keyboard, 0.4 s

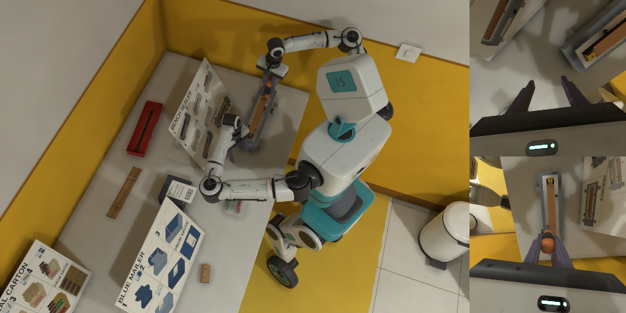R 215 1560 1253, 0 100 0, -85 0 52, 29. L 88 1711 990, 18 98 -3, 76 -12 64, 70. Base. Camera 1788, 3 87 50, 100 -4 0

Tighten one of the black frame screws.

R> e18 x28
